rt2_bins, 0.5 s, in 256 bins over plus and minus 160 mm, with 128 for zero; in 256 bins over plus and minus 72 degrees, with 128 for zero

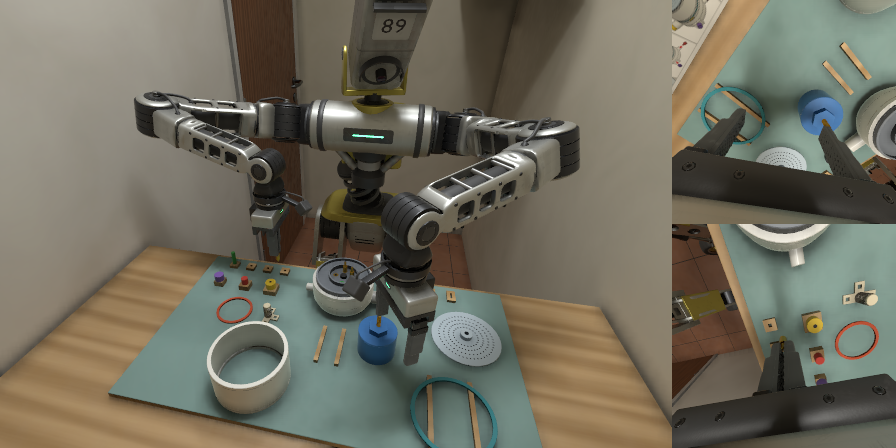R 295 -187 99, 0 -1 -100, 100 -1 0, 3. L 523 100 142, 0 0 -100, -87 -48 0, 92. Base. Camera 915 73 583, -83 -15 -53, -19 98 1

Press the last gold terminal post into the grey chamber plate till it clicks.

0 149 211 154 128 128 128 254 128 128 128 128 128 128 41 128 128 128
